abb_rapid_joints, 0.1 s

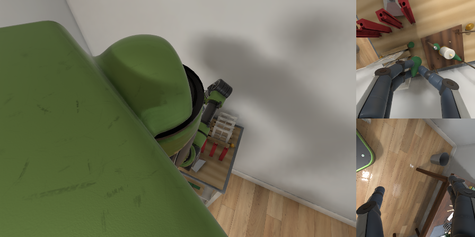R joints 21 -21 111 0 -105 0, 340 -316 111, 40 -15 -90, 85 -31 43, 126, tips 0 -75 146, 12 74 147, -12 74 147. L joints 37 14 94 -33 -95 -115, 436 548 228, 2 -9 -100, -32 94 -9, 6, tips 0 13 145, 12 -11 147, -12 -9 146. Torso joints 842. Base. Head 68 55. Camera 60 68 998, 22 54 -82, 93 -38 0
T_ROB_R: MoveAbsJ [20.6,-20.8,110.9,0.0,-104.8,-0.5], vmax, fine, tool0;
T_ROB_R: g_MoveTo 126.1;
T_ROB_R: Set_thumb [0.0,-74.9,145.6];
T_ROB_R: Set_index [11.5,73.7,146.7];
T_ROB_R: Set_middle [-11.5,73.7,146.7];
T_ROB_L: MoveAbsJ [36.8,13.9,93.8,-33.1,-94.6,-115.2], vmax, fine, tool0;
T_ROB_L: g_MoveTo 6.3;
T_ROB_L: Set_thumb [0.0,13.0,144.8];
T_ROB_L: Set_index [11.5,-11.5,146.5];
T_ROB_L: Set_middle [-11.5,-9.2,146.2];
Set_torso [842.2];
Set_base [0.0,0.0,0.0];
Set_head [67.7,54.6];

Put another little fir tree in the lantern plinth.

T_ROB_R: Set_index [11.5,73.6,146.8];
T_ROB_R: Set_middle [-11.5,73.6,146.8];
T_ROB_L: MoveAbsJ [43.1,17.8,82.3,-29.6,-79.9,-123.4], vmax, fine, tool0;
T_ROB_L: g_MoveTo 0.0;
T_ROB_L: Set_thumb [0.0,4.2,141.6];
T_ROB_L: Set_index [11.5,-3.2,143.3];
T_ROB_L: Set_middle [-11.5,-2.4,143.4];
